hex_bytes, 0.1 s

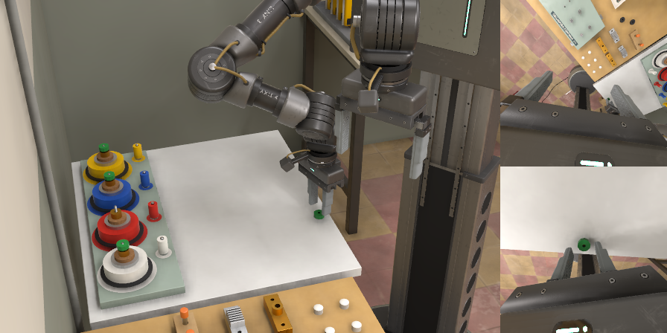R 137 1002 1373, 0 100 0, -54 0 84, 40. L 173 573 903, 0 100 0, -80 0 60, 110. Base. Camera 1041, -1 54 84, 100 3 0

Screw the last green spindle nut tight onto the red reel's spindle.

7FC7FA850800800800A2A800800800800800800000800800800
